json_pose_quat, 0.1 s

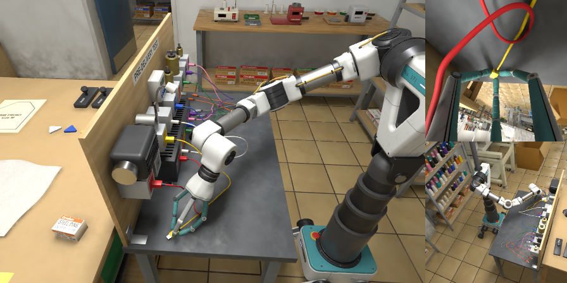R 685 201 16, 43 38 -82, -66 75 0, 18, tips 0 -18 200, 11 8 198, -11 6 200. Base. Camera 561 629 740, 3 -77 -64, -100 -4 1
{"arm": {"position": [0.685, 0.201, 0.016], "rotation": [0.282, -0.335, 0.893, 0.108], "gripper": 0.018, "thumb": [0.000, -0.018, 0.200], "index": [0.011, 0.008, 0.198], "middle": [-0.011, 0.006, 0.200]}, "base": [0.000, 0.000, 0.000]}

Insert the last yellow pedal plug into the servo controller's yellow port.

{"arm": {"position": [0.685, 0.200, 0.014], "rotation": [0.281, -0.334, 0.893, 0.106], "gripper": 0.000, "thumb": [0.000, -0.010, 0.197], "index": [0.005, 0.002, 0.196], "middle": [-0.003, 0.001, 0.196]}}
